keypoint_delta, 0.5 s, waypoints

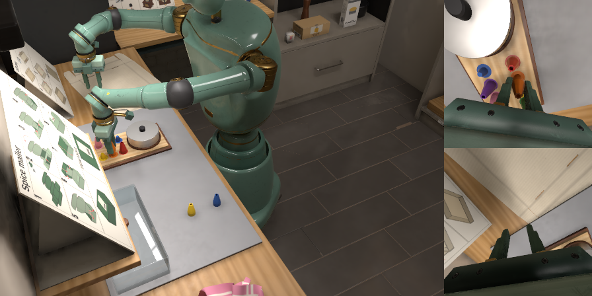R -505 943 1417, 0 100 1, 100 0 8, 36. L -397 1019 1136, 1 100 0, -6 0 -100, 25. Base. Camera 1084, 0 67 74, 100 0 0

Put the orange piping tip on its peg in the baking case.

R500500499 L500522500499500485501500515 B500499500
